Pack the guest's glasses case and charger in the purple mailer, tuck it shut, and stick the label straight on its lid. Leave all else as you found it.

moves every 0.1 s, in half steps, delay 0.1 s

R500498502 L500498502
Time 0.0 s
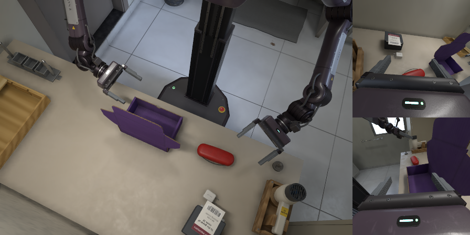C567 R465722374585523452450503413110e417633450 L570713311423536448438473573110e639645409

B495502498
B483506493
B468511488
B457516484
B454517482
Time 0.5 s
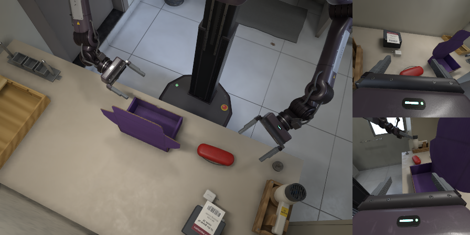C567 R469722382583523450448503415110e423633458 L573713316422537450440473575110e644644413

B458515484
R499502494 B470511489
B486506495
hold
hold
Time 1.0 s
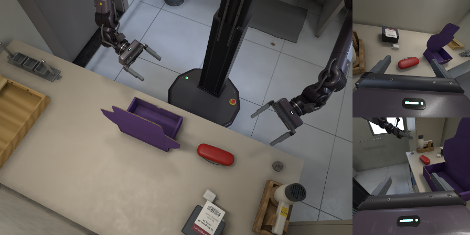C567 R482721399581524446444502417110e439633477 L584713328419536453443473578110e657645421

hold
hold
hold
hold
hold
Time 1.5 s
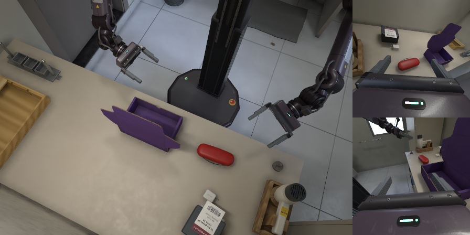C567 R481722398581523446444503417110e438633477 L582713327419536453443473577110e657644421

hold
hold
R493496497500500502500 L494496499500504498500
R486490492501500504500 L488492500499508494500
R472482483501500506500 L477486498498512488500
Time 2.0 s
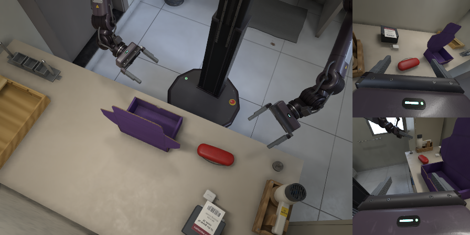C567 R479721397581524446444503417110e438633476 L581712326419537455444474579110e657645420

R458476472502498510500 L468482494497518482500
R443470460503498514500 L459480488496524478500
R436464453503498516500 L455478487497526476500
R434462454503498516500 L455476487497528476500
R434462456503498516496 L457478490497528476500
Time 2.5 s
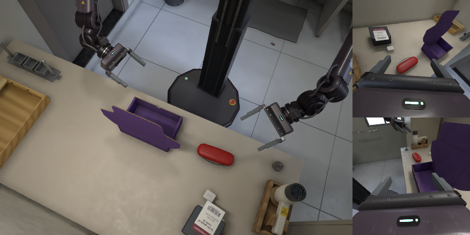C567 R465714386578534448445498416110e435626472 L570708323420551470457485589110e660641407

R437462457503498516500 L462476491495526476500
R439460457503498516489 L466476492495526476497
R441454459503498518500 L469476496497526476500
R441446461503498518492 L475476495497526476495
R448438465504498520500 L479476496495528476500
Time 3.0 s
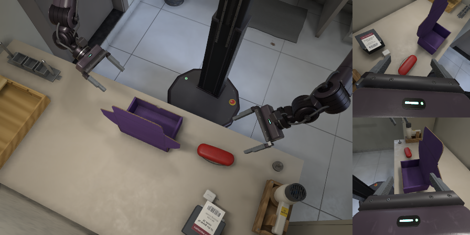C567 R448703374573548451448493415093e431616464 L560702321428568488479496598110e658636387

R456432472504498522494 L483476497495528476500
R463426479505496524500 L485476499497526476500
R470420483505496524490 L487474498497526476497
R478416490505498524500 L488474500497528476500
R485414495504498522488 L489474498495528476500
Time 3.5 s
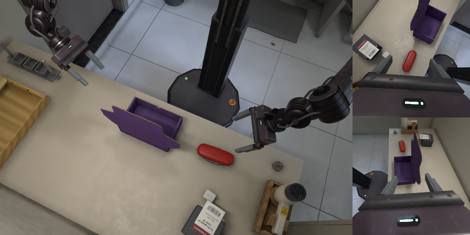C567 R437683367562564455452486413075e429601461 L555696319444583502504501600102e650633370

R489414496504496522500 L489474498495526476500e446488443
R489416496505496524490 L489474498497526476495e446478443
R489424498506498521500 L491476498496524478500e446472445
R491434498505498515500 L491478498496522480500e457458449
R496454501502498512497 L496482499497516486500e468458459
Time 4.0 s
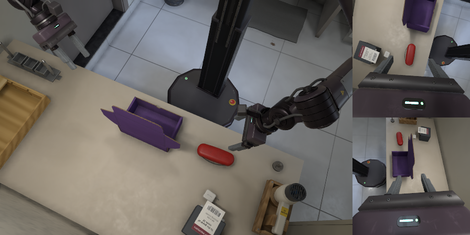C567 R433661365548578459457480412053e429586464 L552690318465593510529501596097e637629356

R498472502502498508500 L500488498498508492500e479472476
R500486502 L501494504499504496500e487486486
hold
hold
R502498502
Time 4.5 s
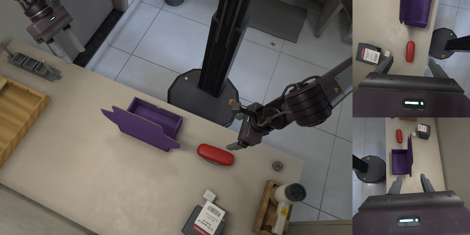C567 R432656365545580461459479411050e430582464 L552688318471595511535500594097e633622350

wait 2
R503498504
R505498505 L503498504
hold
L503498504
hold
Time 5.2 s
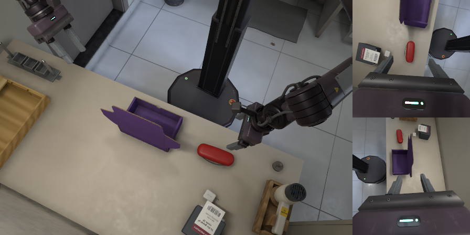C567 R433656365545580461459479411050e430582464 L552687318471595511535500594097e633622350

hold
L500502502
R503508504e500512492 L500508502e491512498
R503518504e500524492 L503518504e491522498
R501528504e500532492 L503528504e493532497
R500536502e500536492 L500536502e493538497
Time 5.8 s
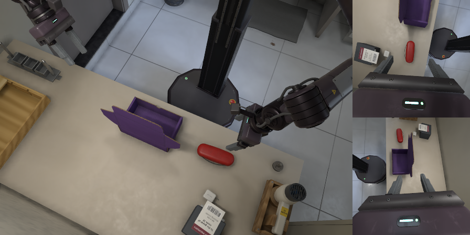C567 R433659366545580461459479411050e430584464 L552691318471595511535500594097e633624351

R502546502e500542490 L500544502e491542498
R502544502e500540490 L502544502e493540497
R500542502e500540492 L502542502e493542497
R502538502e500540492 L502538502e493542497
R503534504e500538492 L500536502e493540495
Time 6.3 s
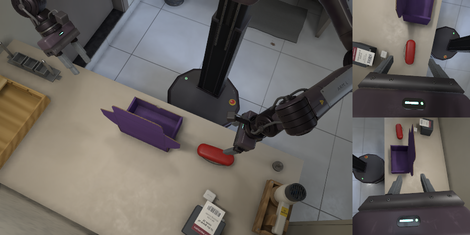C567 R432671365545580461459479411050e430595464 L552703318471595511535500594097e633635351

R503538504e500542492 L500538502e493542495
R502542502e500544492 L502542502e493546497
R500544502e500544492 L502544502e493546497
R500542502e500544492 L500542502e491546498
R502538502e500542492 L500538502e493544497
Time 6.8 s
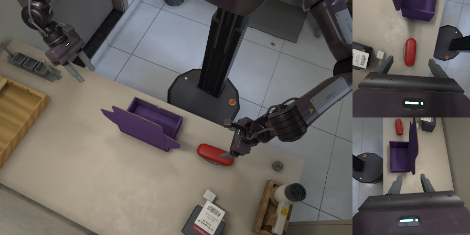C567 R432683365545580461459479411050e430607464 L552715318471595511535500594097e633646351

R502538502e501542494 L503538504e493542497
R503540504e500542492 L502540502e493542497
R501536504e500540492 L502538502e493542497
R500536502e500540492 L500536502e493542497
R502540502e500540492 L500538502e493542497
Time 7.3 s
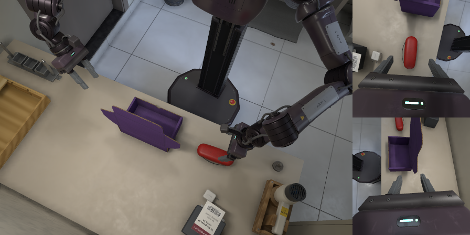C567 R432694365545580461459479411050e430618464 L552726318471595511535500594097e633658351

R502540502e500540492 L500538502e493542497
R502538502e501540494 L500538502e493542497
R500538502e501542494 L500540502e493542497
R501540504e501542494 L502540502e493542497
R500536502e501540494 L502538502e493542497
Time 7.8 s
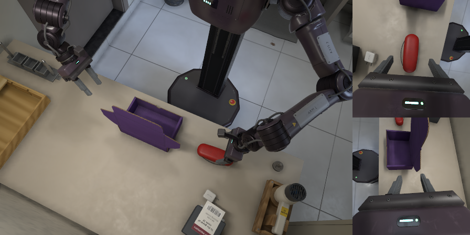C567 R432705365545580461459479411050e430629464 L552737318471595511535500594097e633669351

R502528502e501538494 L502530502e495540497
R502520502e501528494 L500520502e495530497
Re501514494 Le493516497
L503500504
L503500504
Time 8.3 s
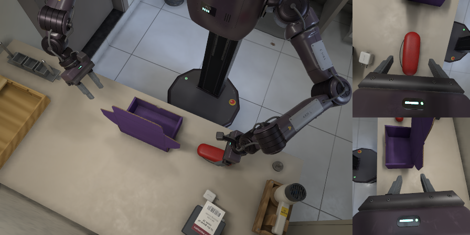C567 R432711365545580461459479411050e430638464 L552743318471595511535500594097e633677350

hold
R502502502
hold
L498508502
L497520505e493498495
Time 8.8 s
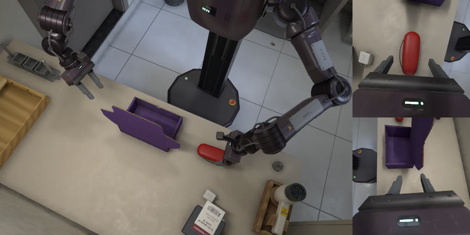C567 R433711365545580461459479411050e430638464 L552743318471595511535500594097e633677350

R500498502 L495536505e495490493
L493548504e490492492
L493552504e488496492
L493546505500500500460e484502493
L495538505500500500460
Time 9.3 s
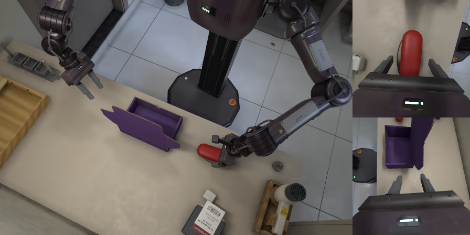C567 R432711365545580461459479411050e430638464 L550755319471595511535500594097e632676349

L495530505500500500460
L497518505
L500506502500500500460
L502500502500500500460
L502500502500500500490
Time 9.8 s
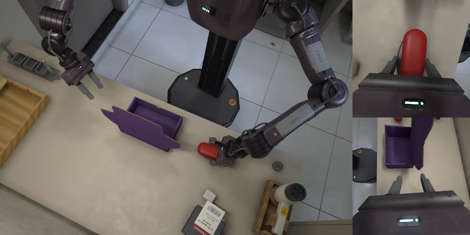C567 R432711365545580461459479411050e430638464 L549760319472595511535499594071e630678349

L502500502498500500490
L502500502498500500490
L502500502500500500490
hold
hold
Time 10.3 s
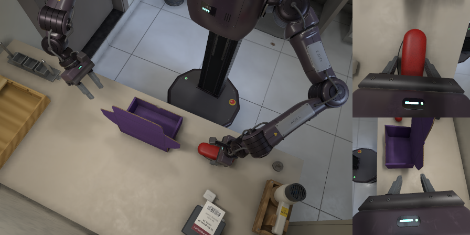C567 R432711365545580461459479411050e430638464 L549760319471595511535500594069e630678349

hold
L500488502
L500474500
L500448500
L499426504500498502500e504470491
L482414512500492502500e497462486
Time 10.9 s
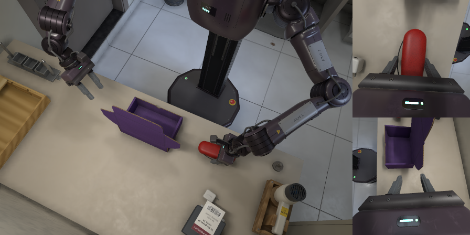C567 R432711365545580461459479411050e430638464 L549753319471595511535500594069e631676349

L465416521500486500500e486458480
L443432534500480498500e471464477
L427452541500474500500e454472474
L417472543500474500500e442482475
L412486542500478502500e430498477
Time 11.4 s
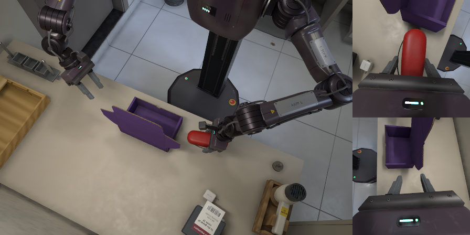C567 R432711365545580461459479411050e430638464 L535735327470595505517500598069e627665344

L410496542500482502500e421512481
L410502540500484500500e413514484
L410504538500484500500e412508489
L410504538500484500500e409492491
L412502538500484500500e408492498
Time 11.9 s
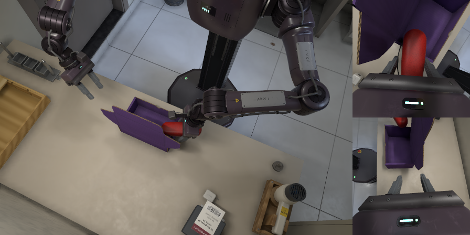C567 R432711365545580461459479411050e430638464 L509735337470595501501500600069e606667339

L412502538500484502500e409500506
L419504536500486502500
L430502530498488500500
L451500522498490500500
L472500514
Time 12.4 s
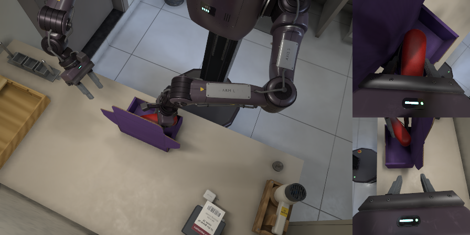C567 R432711366545580461459479411050e430638464 L487736346470595496487500599069e583666341

L491498506500498502500
hold
hold
L502498502
L502500502
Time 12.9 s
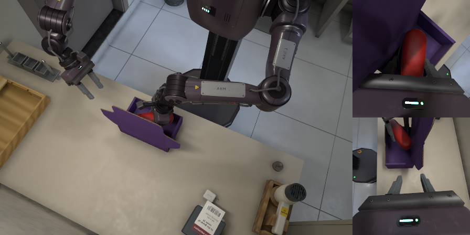C567 R432711365545580461459479411050e430638464 L484736347469595496486500599069e579666342

L502508502
L504522499
L504542501
L502558502
L502564502
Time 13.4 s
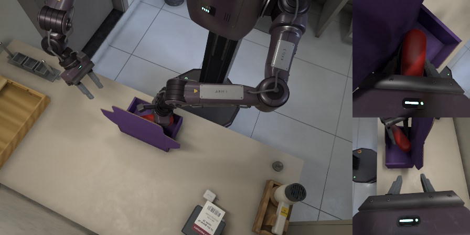C567 R432711366545580461459479411050e430638464 L484744348469595496486500599069e579669343

L504564499
L502552502
L502536502500500500510
L502520502500500500509
L502512502
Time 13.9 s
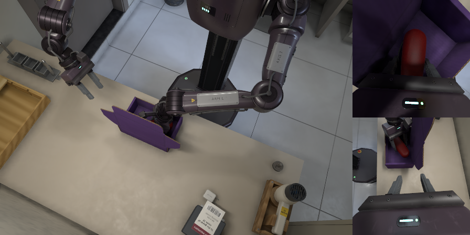C567 R432711365545580461459479411050e430638464 L484758347470595496486500599069e578675345

hold
hold
hold
hold
hold
hold
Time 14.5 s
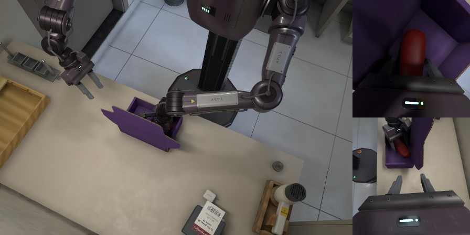C567 R432711365545580461459479411050e430638464 L484759348470595496486500599078e578676345

hold
L504498499
hold
hold
hold
L504486501500498500500
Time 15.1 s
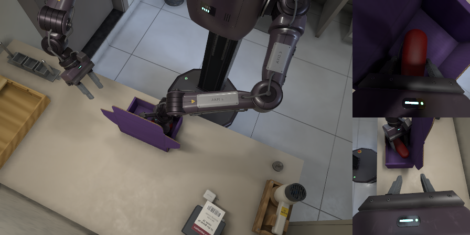C567 R432711366545580461459479411050e430638464 L484759347470595496486500599078e578676345

L509470502500496500500
L513444502500492500500
L516422501500488500497
L524408497500482500500
L532406496500478502500e517454484
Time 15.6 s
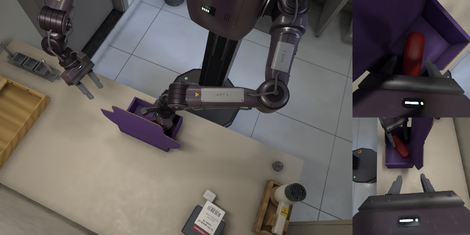C567 R432711365545580461459479411050e430638464 L487746347470595494478500598078e580672343

L545424489500472502500e527444482
L554448483500466500500e533440483
L557470481502464500496e536446487
L561482478502464500494e537450491
L561490478500464500500e535456493
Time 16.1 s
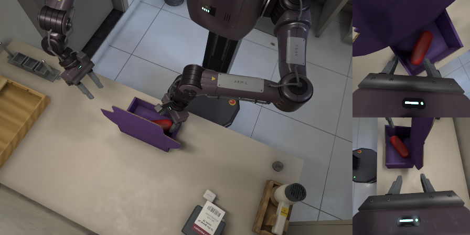C567 R432711366545580461459479411050e430638464 L500730343472595485450499587069e590658339

Re500502492 L561494478500462500496e536470497
L561496478500462502500e536482497
L563496477500464502500e535478499
L563496477502466500500e533470502
L561496480502464500495e529472502
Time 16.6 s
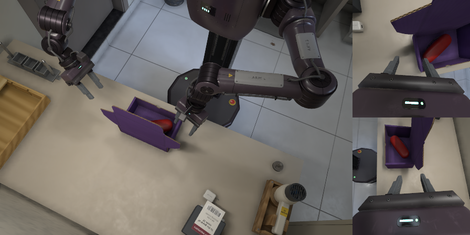C567 R432711366545580461459479411050e430638464 L516729337478595477423498564065e601649338

L561494478500464502500e533482504
L561496478500464502500e529486504
L557498477500464500500e524478506
L550496474500464500497e513476506
L543498471500464500500e511486504
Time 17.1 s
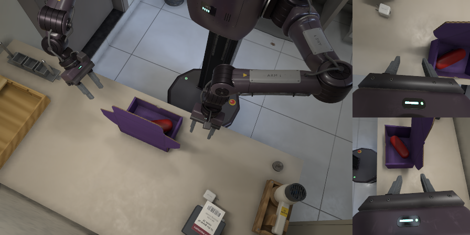C567 R432711365545580461459479411050e430638464 L532728330486595471406497534057e610642339

L537500470500464500500e507486503
L531502470502464500500e496492501
L524502467500464502500e490494500
L519504464500464502500e485494499
L515504462500464502497
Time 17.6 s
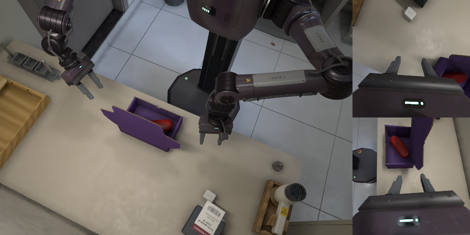C567 R432711365545580461459479411050e430638464 L540729321496595468400495500057e612639340

L511504461500464500500
L507506462500464500500e467498496
L502506461500464500496e465498497
L498506460500464502500e463502497
L498508458500464502500e459500498
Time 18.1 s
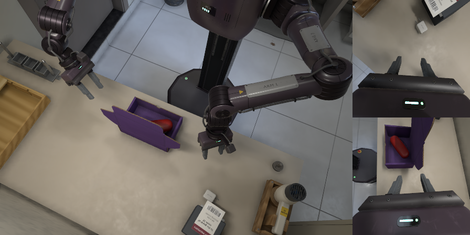C567 R432711365545580461459479411050e430638464 L541730310506595469406495466053e606638339

L496508458500464500500e451498499
L496508458500464500500e449504500
L496508458500464502500e449512500
L495510456500464502500
L495518454500466502500
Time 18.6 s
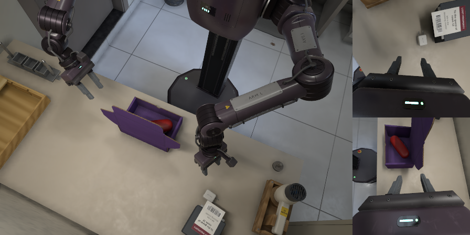C567 R432711365545580461459479411050e430638464 L540733298515595474424495435053e595639339

L495534454498470500500
L495546456498474500500
L495540466500482502500
L498526480500490502500
L502512491
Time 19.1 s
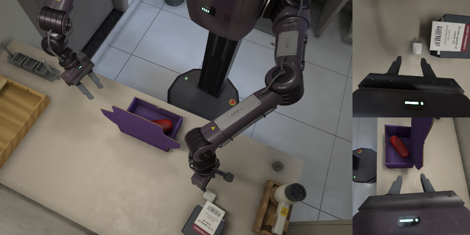C567 R432711365545580461459479411050e430638464 L538743286520596479442495419053e581648340

hold
hold
hold
L504506497
L504516491
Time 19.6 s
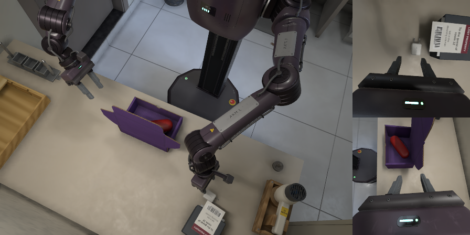C567 R432711366545580461459479411050e430638465 L538744285520596479442494419053e580650341

L507530482
L508538476498502500500
L510540480
L509536484
L510532488500500500500
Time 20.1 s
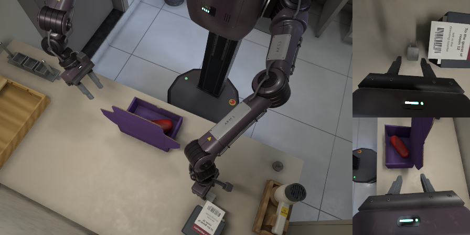C567 R432711365545580461459479411050e430638464 L539753280520595478442494419053e575656342

L511530494500500500460
L510524498500500500460
L510518498500500500460
L508508500
L507502503500500500460
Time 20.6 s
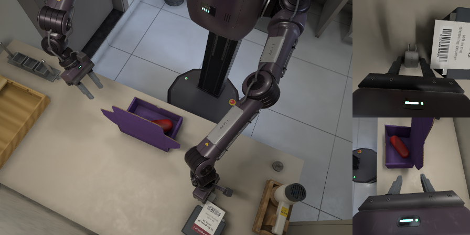C567 R432711365545580461459479411050e430638465 L540761277520596479441494419043e571663345

L505498503498500500464
hold
hold
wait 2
L505498505
L505498507
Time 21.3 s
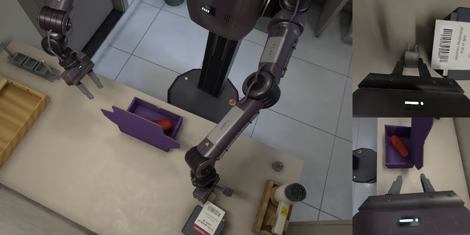C567 R432711365545580461459479411050e430638465 L541761277520595478441494419036e571664345

hold
hold
hold
L504486511
L504472520
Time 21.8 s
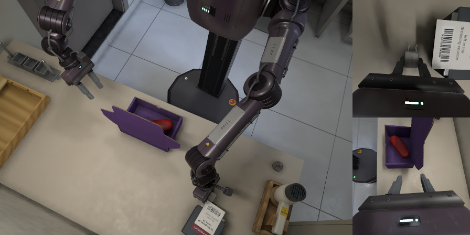C567 R432711365545580461459479411050e430638465 L541761278520595478441494419036e572663344

L509456537502504500500
L513446557502512500500
L520442571500518500500
L527446584500524500500
L524452593502530500500
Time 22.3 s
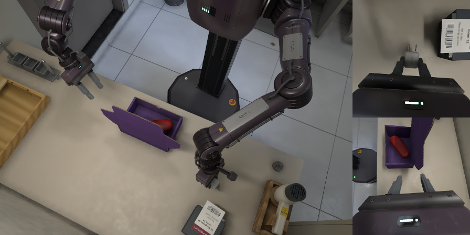C567 R432711365545580461459479411050e430638465 L543748291518595475433494426036e588651339

L517456595502532500500
L504460593502534500500
L493466587502536500500
L484474583502538500500e507480503
L474478576502538500500e493474504
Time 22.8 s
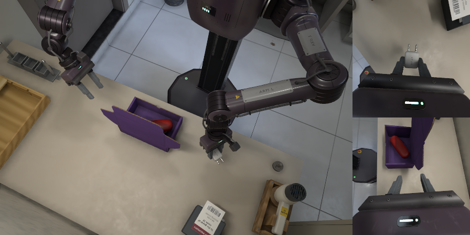C567 R432711366545580461459479411050e430638464 L545737316509595471413494451036e605642338

L465482572500538500500e476478503
L457486570500538500500e468484502
L443490564502538500500e453492501
L432496558502538500500e442494503
L417500553500536502500
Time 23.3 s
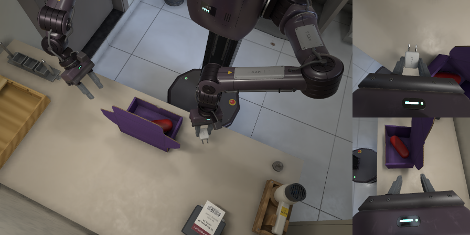C567 R432711366545580461459479411050e430638464 L532733334499596471401495485035e599636339

L406502551500536502500
L402504550500538500500
L401506548500538500500
L401504548500536502500
L404504549500536502500e422506530
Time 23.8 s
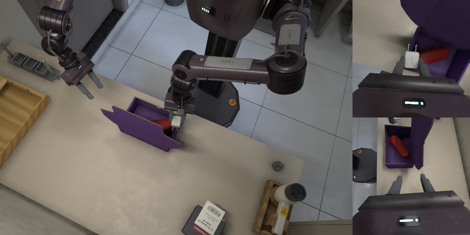C567 R432711366545580461459479411050e430638464 L505735348489596473402495521035e578637343

L404504549500538502500e427504533
L403502548500538502500e430508536
L409502546500536502500e434510539
L417504543498532502500
L439502532498524502500
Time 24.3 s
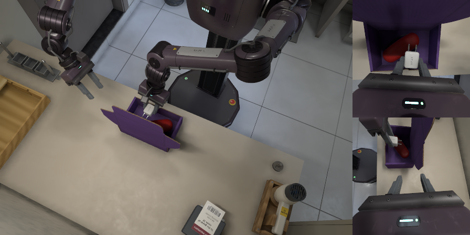C567 R432711366545580461459479411050e430638464 L478736361480596479415494553035e558639352

L463500521500516502500
L483498509
hold
L502498502500500500500
L504498501
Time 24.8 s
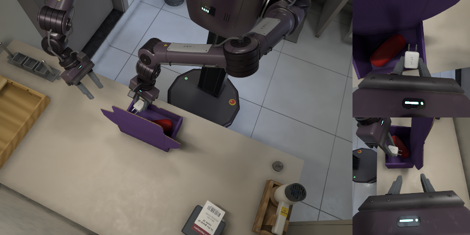C567 R432711365545580461459479411050e430638464 L470737365477596481421494561035e551641357

hold
hold
L502498500
L501498496
hold
hold
